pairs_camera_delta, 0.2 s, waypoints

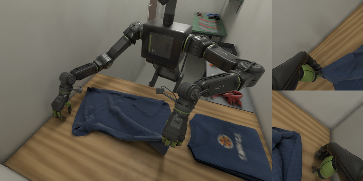R -416 144 780, -1 72 69, -49 60 -64, 26, tips 15 27 124, 21 67 125, 4 68 125, -12 68 121, -28 70 109. L 125 204 542, -1 73 68, 48 -59 64, 0, tips 16 -40 125, 22 -53 127, 6 -49 126, -12 -47 121, -28 -49 109. Base. Camera 675, 2 -73 -69

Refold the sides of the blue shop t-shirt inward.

R: position x=+1 y=-7 z=-6 grip=+9 thumb thumb_x=+0 thumb_y=-5 thumb_z=+0 index index_x=+0 index_y=+5 index_z=+0 middle middle_x=+0 middle_y=+5 middle_z=+0 ring ring_x=+0 ring_y=+5 ring_z=+0 little little_x=+0 little_y=+5 little_z=+0 | L: position x=+0 y=+0 z=+0 thumb thumb_x=+5 thumb_y=-37 thumb_z=-20 index index_x=-3 index_y=+24 index_z=-11 middle middle_x=-1 middle_y=+12 middle_z=-7 ring ring_x=+0 ring_y=+0 ring_z=+0 little little_x=+0 little_y=-1 little_z=+0 | base forward=+0 left=+0 turn_left=+0.0
